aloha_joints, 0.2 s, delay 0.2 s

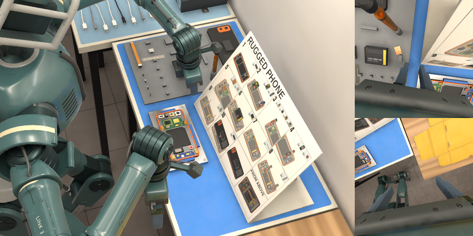R joints 104 81 -73 127 -68 113 -128, 300 -328 253, 0 0 -100, 0 -100 0, 110. L joints 79 36 -85 104 72 -91 70, 471 142 62, 14 7 -99, 6 -100 -6, 27. Torso joints 341. Base. Camera 233 -949 1360, 11 60 -79, 99 -14 2
[1.382, 0.633, -1.488, 1.807, 1.264, -1.587, 1.219, 0.25, 1.819, 1.407, -1.272, 2.225, -1.185, 1.966, -2.239, 1.00, 0.341, 0.000, 0.000, 0.000]

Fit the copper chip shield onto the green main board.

[1.336, 0.737, -1.452, 1.790, 1.198, -1.567, 1.495, 0.25, 1.819, 1.407, -1.273, 2.224, -1.186, 1.966, -2.240, 1.00, 0.341, 0.000, 0.000, 0.000]
